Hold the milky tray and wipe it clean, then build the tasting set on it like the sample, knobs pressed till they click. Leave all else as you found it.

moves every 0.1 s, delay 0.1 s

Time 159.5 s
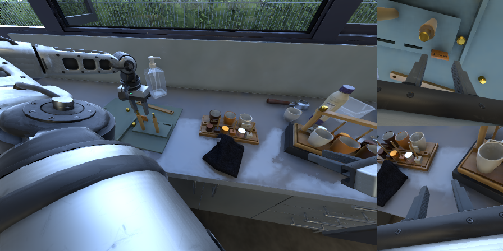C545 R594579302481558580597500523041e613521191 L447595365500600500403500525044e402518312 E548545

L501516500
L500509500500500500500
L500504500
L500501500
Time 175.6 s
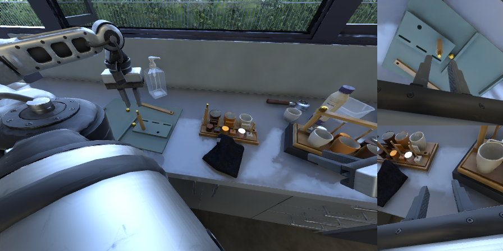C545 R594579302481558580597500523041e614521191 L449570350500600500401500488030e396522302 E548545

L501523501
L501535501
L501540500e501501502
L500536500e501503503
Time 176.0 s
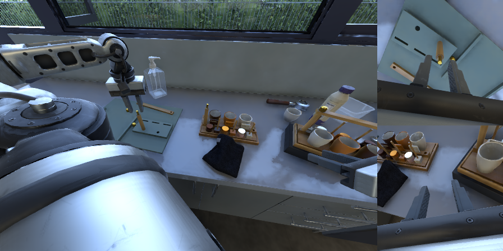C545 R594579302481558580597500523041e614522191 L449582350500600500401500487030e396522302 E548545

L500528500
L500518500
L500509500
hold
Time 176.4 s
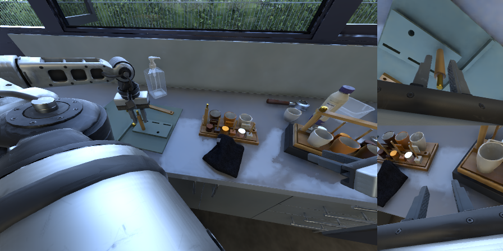C545 R594579302481558580597500523041e614521191 L449593350500600500401500487030e396522304 E548545

hold
L500500500500501500477
hold
L500500500500500500500
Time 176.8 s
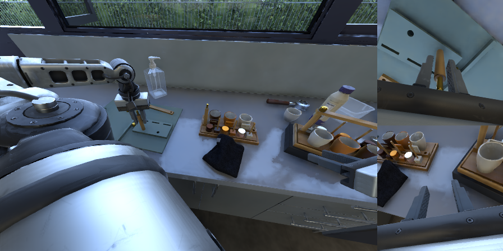C545 R594579302481558580597500523041e614521191 L449593350500600500401500488015e396522304 E548545

hold
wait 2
L500489500
L501477500
L503466500
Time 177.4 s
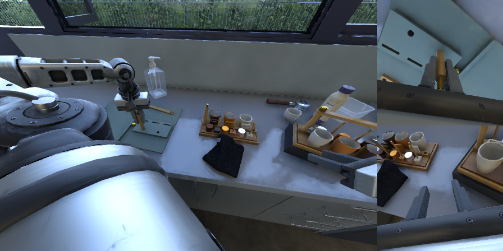C545 R594579302481558580597500523041e614521191 L450590350500600500401500488015e396522303 E548545

L507458499e501505503
L516455499500501500500
L526457499500503500500
L536464499499504500500
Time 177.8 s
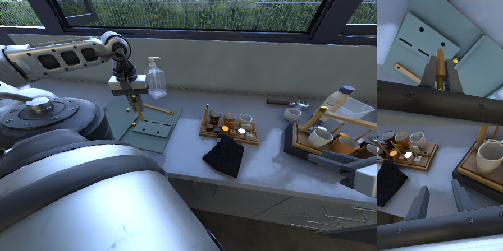C545 R594579302481557580597500523041e614521191 L455572350500600501401500489015e398524308 E548545

L544472499499504500500
L550480499500504500500
L552486498500504500500
L553489498500504500500
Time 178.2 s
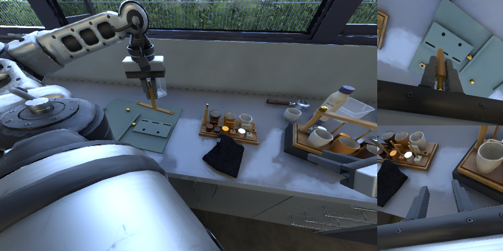C545 R594579302481558580597500523041e614521191 L474560349499600500400499496015e412526327 E548545

L553491498500504499500
L553492498500504499500
L553493498500504499500
Re500500499 L554495499500504500500e552500523
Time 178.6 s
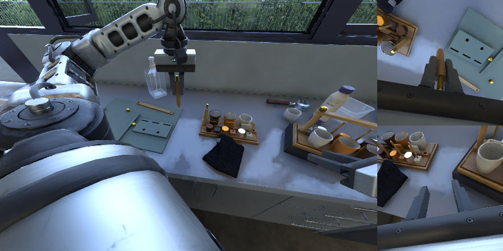C545 R594579302482558580597500523041e614521191 L497556348500600500400500502015e434530343 E548545

Re500500499 L554497498500504500500e549490517
L554498498500504499500e545483511
L553500498500504499500e544480507
L553502499500504499500e546484504
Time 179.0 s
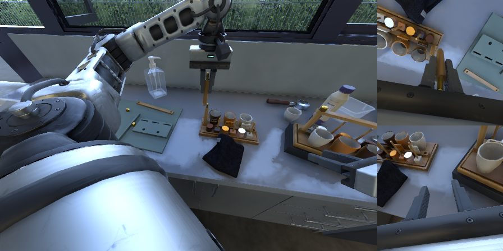C545 R594579302481558580597500523041e613521191 L521554347499600499400499508015e456522348 E548545

L553504499500504499500e547489501
L553507499501504499500
L553509499501504499500
L552514499500504499500
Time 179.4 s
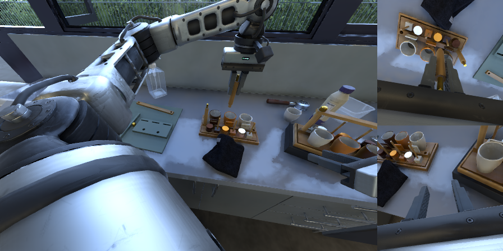C545 R594579302481558580597500523041e613521191 L544556347499600500401499514015e478520347 E548545

L550518499500504499500
L545527499500504499500
L538535499500504500500
L527541500500504500500
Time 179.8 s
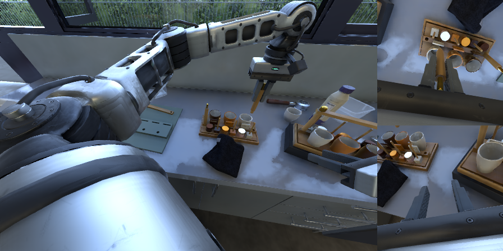C545 R594579302482558580597500523041e613521191 L565566346499600500402499519015e496524342 E548545

L517542501
L508536501
L502526501500501499500
L500513501
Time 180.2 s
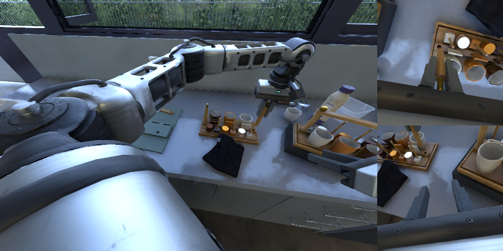C545 R594579302481558580597500523041e613521191 L572582345499600500402499522015e500531340 E548545

L500504501
hold
hold
L499502500501500500500
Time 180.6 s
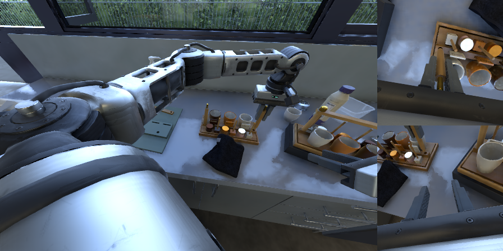C545 R594579302481557580597500523041e613521191 L572584346500600500403500523015e500531340 E548545

L499504500
L500505501501500500500
L500505501
L500505500
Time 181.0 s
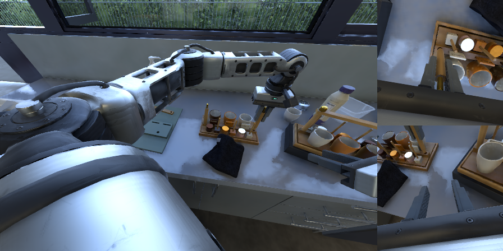C545 R594579302481558580597500523041e613521191 L572586346500600501403499523015e500532340 E548545

L500505500
L500505500
L500506500
L500506500
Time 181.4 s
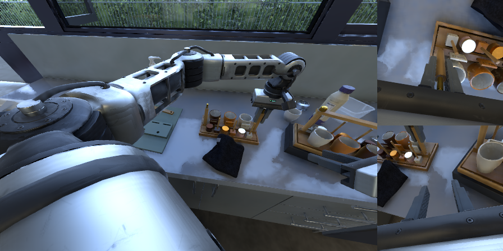C545 R594579302481558580597500523041e613521191 L572588346500600501403500523015e500533340 E548545

L500505500
L500504500
hold
L500501500
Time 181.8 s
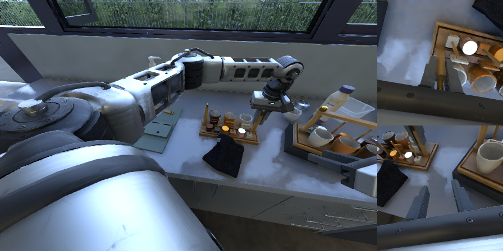C545 R594579302481557580597500523041e614521191 L572590346500600501403500523015e500534340 E548545

hold
hold
L500501500500500500515
hold
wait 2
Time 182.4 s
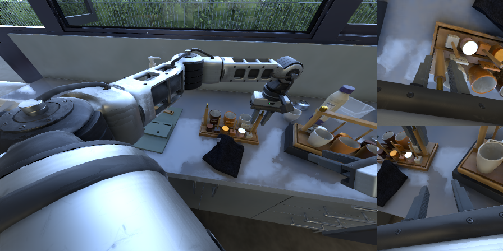C545 R594579302481558580597500523041e613521191 L572590346500600501403499523030e500534340 E548545

L500496500
L500483500
L500469500
L498457500
L494451502500498500500
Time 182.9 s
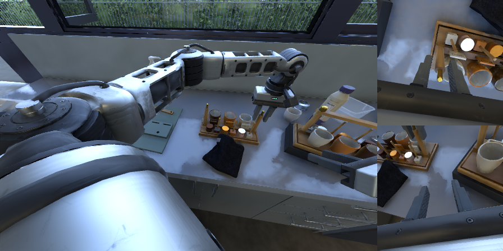C545 R594579302481557580597500523041e613521191 L572581346500600501403500523030e500528340 E548545

L485451506500493500500
L474457510500487500500
L463468514500485500500
L456480517500485500500
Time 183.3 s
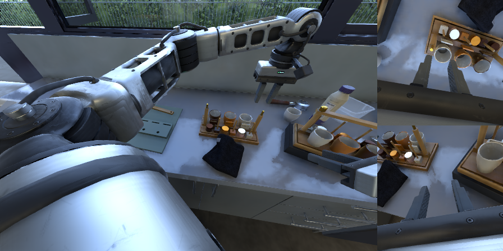C545 R594579302481557580597500523041e613521191 L563561349500600502400500510030e490520344 E548545

L452490519499485500500
L450497520499485500500
L449500520500485500500
L449500520500485501500
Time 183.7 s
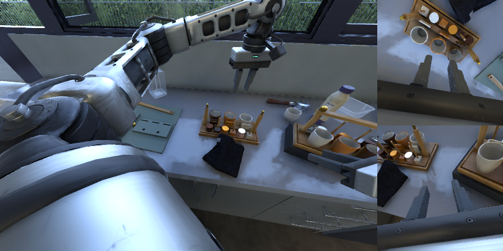C545 R594579302481557580597500523041e613521191 L542557358501600501401501486030e470521348 E548545

L449500520499486501500
L450500520499486500500
L450501520500485500500
L449500520500485500500
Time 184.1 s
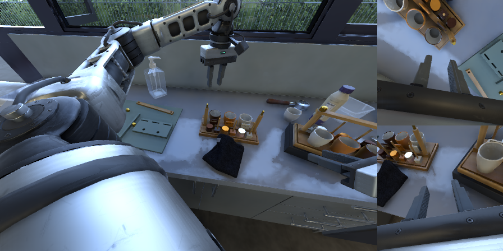C545 R594579302481557580597500523041e613521191 L520557367500600501406501465030e450523347 E548545

L449500520500485500500
L450500520500485501500
L450500520499485501500
L449500520499485500500
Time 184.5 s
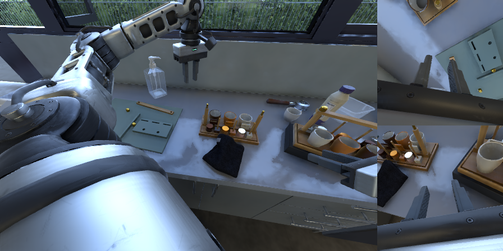C545 R594579302481557580597500523041e614521191 L497557376500600501417500444030e435525343 E548545

L449500520500486500500
L450500519500486501500
L450502519500485501500
L451507520500485500500
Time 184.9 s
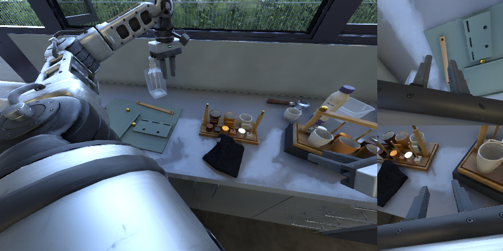C545 R594579302481557580597500523041e614521191 L475557384500600500432500427030e424527337 E548545

L454517519500485500500
L460528516500485500503
L471539511501486501500
L481547507501487501500
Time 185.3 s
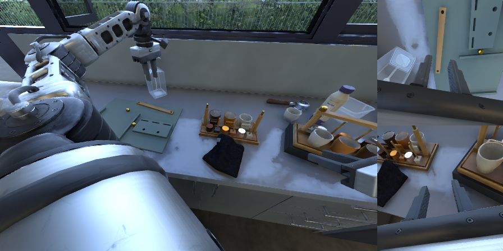C545 R594579302481557580597500523041e614521191 L456566392500600500450500413033e418528332 E548545

L491549503500492500500
L497545501
L500534500
L501523500
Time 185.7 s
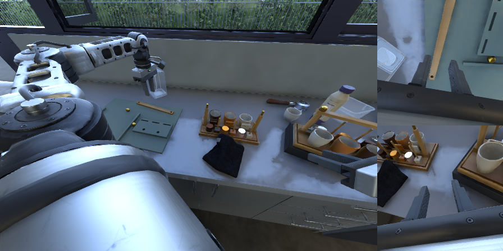C545 R594579302481558580597500523041e614521191 L452587393500600499459499409033e416529331 E548545

L501511500
L500503500
L500500500
hold
hold
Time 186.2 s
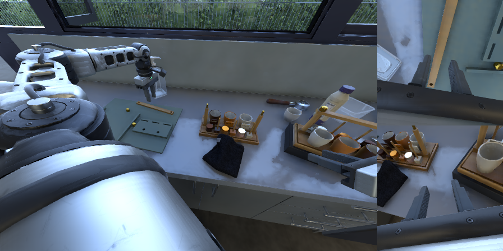C545 R594579302481557580597500523041e614521191 L453591393500600500459500409033e416529331 E548545

L501511500
L503521500
L502526500
L501525500
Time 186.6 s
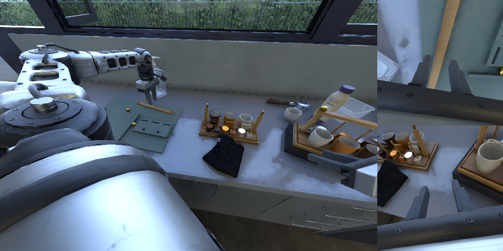C545 R594579302481558580597500523041e613521191 L453599393500600500459500409033e417530332 E548545

L500520500
L500514500
L500508500
L500504500
